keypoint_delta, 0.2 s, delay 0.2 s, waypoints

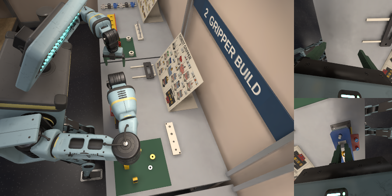R -114 827 525, 0 100 1, -98 0 -18, 11. L -179 842 850, 0 100 0, 100 0 -7, 102. Base. Camera 971, 2 82 57, 100 -3 0

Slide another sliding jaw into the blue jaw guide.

R501500501513501502483501496 L500499501499501498499501497 B500500500
